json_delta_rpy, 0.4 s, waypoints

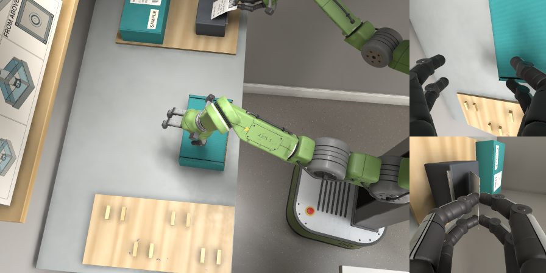R 677 -361 158, 88 11 -47, 47 6 88, 0, tips 18 -3 146, 18 8 146, -18 6 146, -18 -5 145. L 732 156 174, 48 -7 -87, -87 12 -49, 89, tips 18 52 147, 18 -53 147, -18 -52 147, -18 52 147. Base. Camera 557 551 1287, 9 -33 -94, -97 -25 0

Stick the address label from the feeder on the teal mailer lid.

{"right": {"position": {"x": 10.3, "y": 61.3, "z": 23.2}, "rotation": {"roll": -1.4, "pitch": 11.4, "yaw": -0.2}, "thumb": {"thumb_x": 0.0, "thumb_y": 12.7, "thumb_z": -6.6}, "index": {"index_x": 0.0, "index_y": -17.5, "index_z": -8.4}, "middle": {"middle_x": 0.0, "middle_y": -17.0, "middle_z": -9.0}, "ring": {"ring_x": 0.0, "ring_y": 14.8, "ring_z": -7.6}}, "left": {"position": {"x": -0.9, "y": 0.7, "z": 0.2}, "thumb": {"thumb_x": 0.0, "thumb_y": 0.3, "thumb_z": 0.0}, "index": {"index_x": 0.0, "index_y": -0.5, "index_z": -0.1}, "middle": {"middle_x": 0.0, "middle_y": -1.0, "middle_z": -0.2}, "ring": {"ring_x": 0.0, "ring_y": 0.5, "ring_z": -0.1}}, "base": {"forward": 0.1, "left": 0.1, "turn_left": 0.0}}
